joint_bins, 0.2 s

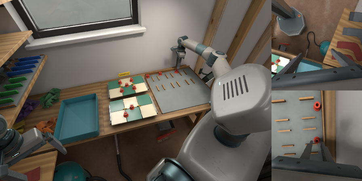R joints 82 60 -76 51 -97 93 -59, 639 -682 82, -1 1 -100, 76 -65 -1, 36. L joints -5 119 16 113 121 -87 27, 435 478 316, 0 0 -100, 0 100 0, 128. Torso joints 614. Base. Camera 88 289 817, 56 -43 -70, -65 -75 -6

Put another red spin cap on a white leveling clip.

127 128 128 128 128 127 128 71 128 128 128 128 128 128 128 255 128 128 128 128
